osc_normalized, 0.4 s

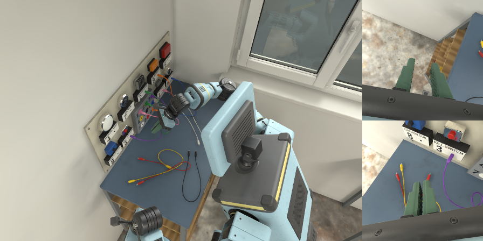R 606 -54 253, 48 44 -76, 68 -74 1, 4. L 450 415 294, 41 9 -91, 18 -98 -1, 28. Base. Camera 177 586 1279, 25 -57 -78, -91 -42 1

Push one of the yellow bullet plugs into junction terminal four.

[-0.109, 0.022, 0.009, -0.033, 0.010, 0.814, 0.87, 0.000, 0.000, 0.000, 0.000, 0.000, 0.000, 0.49, 0.000, 0.000, 0.000]
